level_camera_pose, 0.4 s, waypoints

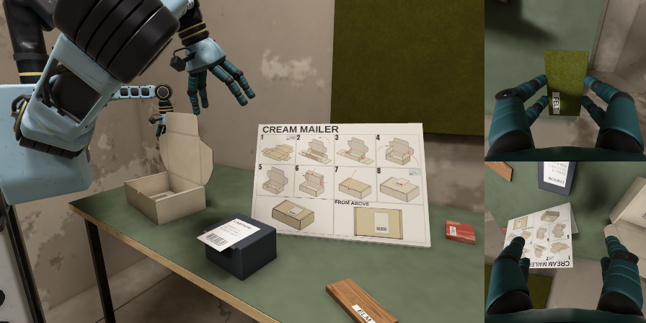R -48 31 649, 31 93 21, -83 16 54, 112, tips 19 -66 131, 19 66 131, -19 66 131, -19 -66 131. L -324 228 1208, 1 100 1, -83 0 56, 49, tips 19 33 130, 19 -32 131, -19 -33 131, -19 32 131. Base. Camera 374, -1 26 97, 100 4 0
R488508412531593521417516554112t500500500i500500500m500500500r500500500 L419557552501600501417500556049t500500500i500500500m500500500r500500500 B500500500

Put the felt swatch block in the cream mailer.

Rt500501500 L404542533500600500428500569034t500485497i500526493m500525493r500475493 B501500500
